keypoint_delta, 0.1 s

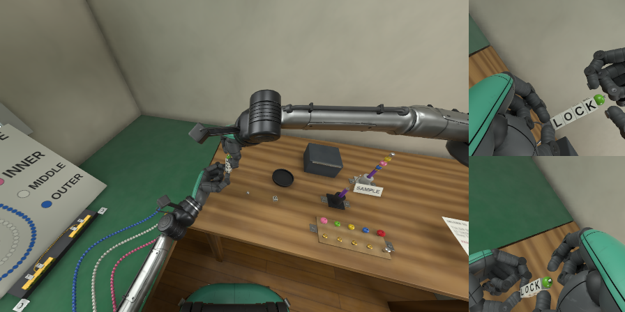R -16 327 305, -7 100 -1, -34 -2 94, 14, tips 17 26 106, 18 67 108, 6 44 74, -10 40 66, -21 39 59. L -12 388 304, 95 -19 25, 26 0 -97, 0, tips 18 -37 106, 19 -56 109, 7 -44 67, -10 -42 60, -22 -41 54. Base. Head 0 38. Camera 1280, 0 72 69, 100 0 0

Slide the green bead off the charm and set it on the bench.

R500500500499500505502500496t500504500i500495500m500500499r500500499l500500500 L500500500t500497499i500503498m500500500r500500500l500500500
